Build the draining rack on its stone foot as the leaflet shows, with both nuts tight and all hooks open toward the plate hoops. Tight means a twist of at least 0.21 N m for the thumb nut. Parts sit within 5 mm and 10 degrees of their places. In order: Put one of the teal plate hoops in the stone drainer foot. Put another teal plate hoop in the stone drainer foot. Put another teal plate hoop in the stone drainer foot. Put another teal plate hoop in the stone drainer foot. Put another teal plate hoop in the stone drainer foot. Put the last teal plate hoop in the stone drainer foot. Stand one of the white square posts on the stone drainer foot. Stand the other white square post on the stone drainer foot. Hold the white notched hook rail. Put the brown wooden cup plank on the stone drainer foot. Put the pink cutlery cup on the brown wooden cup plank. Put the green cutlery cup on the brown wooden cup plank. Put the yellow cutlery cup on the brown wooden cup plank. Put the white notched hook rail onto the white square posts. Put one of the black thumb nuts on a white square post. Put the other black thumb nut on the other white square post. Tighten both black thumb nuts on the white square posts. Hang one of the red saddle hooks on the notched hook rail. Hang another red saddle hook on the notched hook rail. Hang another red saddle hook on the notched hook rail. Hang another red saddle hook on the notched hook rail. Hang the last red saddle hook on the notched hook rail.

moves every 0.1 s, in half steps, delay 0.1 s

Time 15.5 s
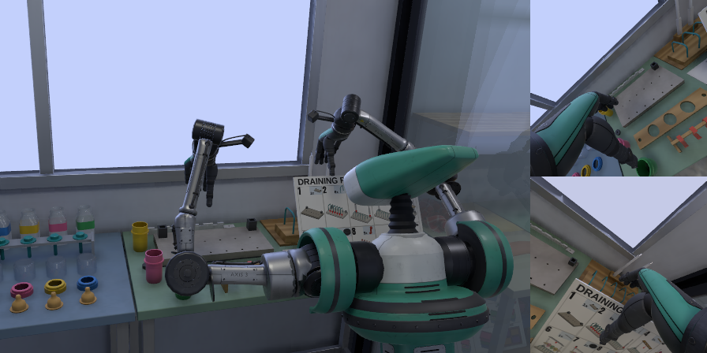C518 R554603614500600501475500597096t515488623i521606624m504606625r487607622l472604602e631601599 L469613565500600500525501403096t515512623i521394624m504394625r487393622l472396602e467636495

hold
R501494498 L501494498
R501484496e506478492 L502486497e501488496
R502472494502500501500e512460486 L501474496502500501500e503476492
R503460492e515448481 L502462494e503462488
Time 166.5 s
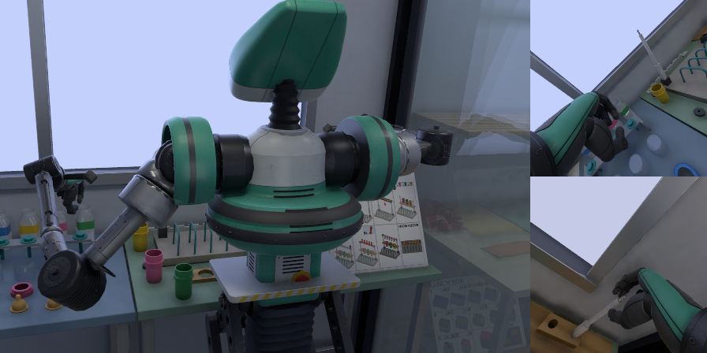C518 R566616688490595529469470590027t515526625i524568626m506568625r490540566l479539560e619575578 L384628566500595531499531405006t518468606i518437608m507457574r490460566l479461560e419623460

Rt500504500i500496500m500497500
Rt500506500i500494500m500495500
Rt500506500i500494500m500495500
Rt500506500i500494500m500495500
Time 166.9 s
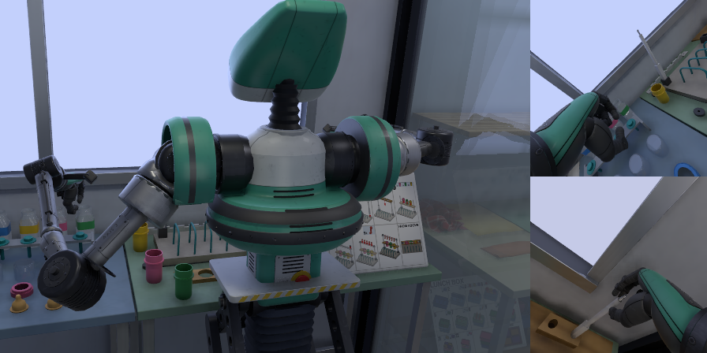C518 R566616688490595529469470590017t515531625i524562626m506563625r490540566l479539560e619575578 L384628566500595531499531405006t518468606i518437608m507457574r490460566l479461560e419623460

Rt500506500i500494500m500495500
Rt500506500i500494500m500495500
Rt500506500i500494500m500495500
Rt500501499i500498499m500495499
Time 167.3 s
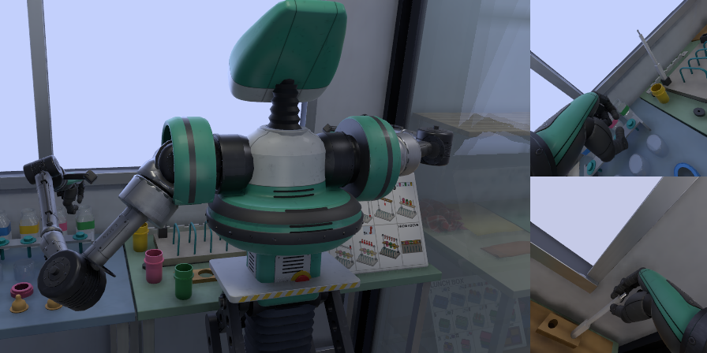C518 R566616688490595529469470590006t515536625i524557626m506558626r490540566l479539560e619575578 L384628566500595531499531405006t518468606i518437608m507457574r490460566l479461560e419623460

Rt501505498i499497499m500498499
Rt501511496i499495498m500497498r500500498l500500498
Rt502516494i498493497m500496497r500500497
Rt501515495m499495497r500500497l501500497
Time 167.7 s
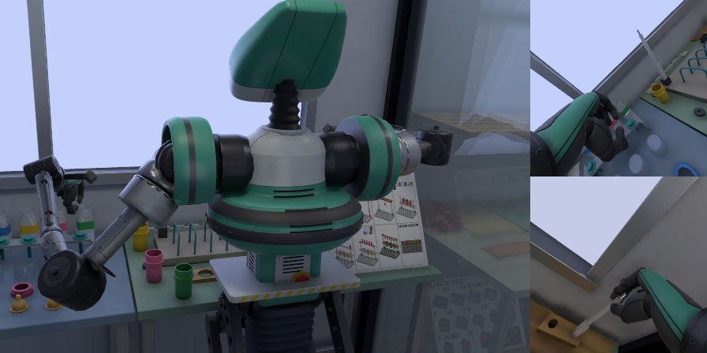C518 R566616688490595529469470590004t515538624i524555626m507558625r490540564l479539558e619575578 L384628566500595531499531405006t518468606i518437608m507457574r490460566l479461560e419623460

Rm499494497r500500497
Rt502513496r500500497l501500498
Rr500500497l500500498
hold
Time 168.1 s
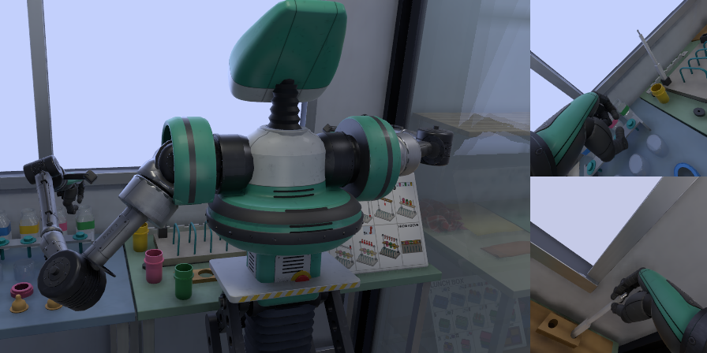C518 R566616688490595529469470590003t515538624i523555625m506558625r490540561l479539556e619575578 L384628566500595531499531405006t518468606i518437608m507457574r490460566l479461560e419623460

Rr500500497l500500498
hold
R498494499r500501498l500501498
R498486499
R500474500
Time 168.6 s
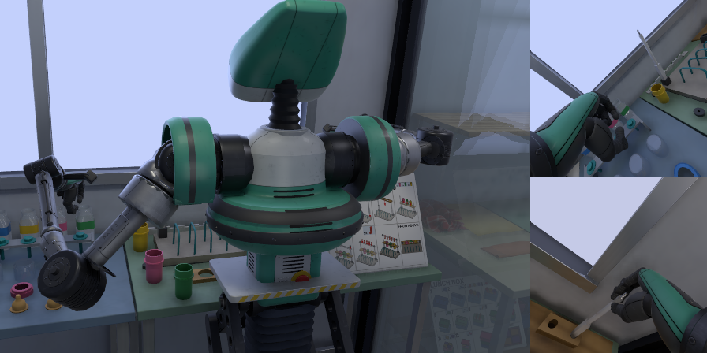C518 R566615688490595529469470590003t515538624i523555625m506558625r490541558l479540553e619575578 L384628566500595531499531405006t518468606i518437608m507457574r490460566l479461560e419623460

R501464498i499493498r499501499l500501499
R501454498
R500450500
R500458500t501512496r500501499l500501499
